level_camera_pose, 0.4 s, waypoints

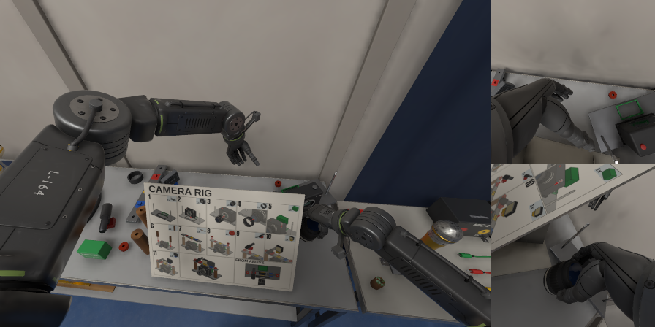R 200 563 299, -4 99 10, -58 -11 81, 50, tips 13 7 105, 20 70 105, 5 69 105, -8 33 51, -17 33 47. L 14 469 492, 53 80 -27, 44 -53 -72, 81, tips 13 10 103, 18 -89 104, 3 -89 105, -11 -90 102, -24 -88 86. Base. Camera 1467, 0 70 72, 100 0 0
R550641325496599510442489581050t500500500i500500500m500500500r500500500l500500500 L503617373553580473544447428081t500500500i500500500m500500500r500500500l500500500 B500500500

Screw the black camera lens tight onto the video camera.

R550637325488599510448485584036t500513499i499493500m500494499r500500498l500500498 L504617373553580473544446428081l500501500
